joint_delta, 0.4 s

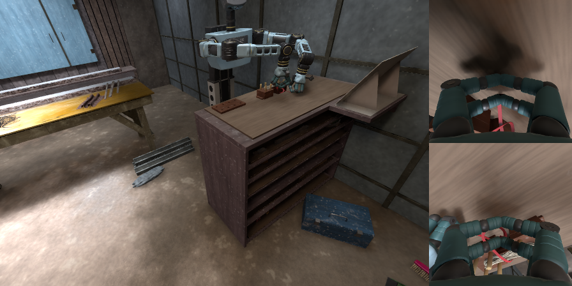R joints 94 6 -96 70 -85 86 4, 506 27 959, 0 0 -100, -49 -87 0, 0, tips 19 -3 109, 19 6 109, -19 5 110, -19 -5 110. L joints 84 37 -94 82 -82 78 12, 517 150 890, -11 -18 -98, 87 -50 0, 0, tips 19 4 107, 19 -5 107, -19 -5 108, -19 5 108. Torso joints 697. Base. Camera 1291 -927 1403, -71 41 -57, 54 83 -8

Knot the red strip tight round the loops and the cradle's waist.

R532599528626576481810500t500514487i500479479m500479478r500521478 L516482490466526506481500t500489490i500517483m500518483r500483483 B500500500
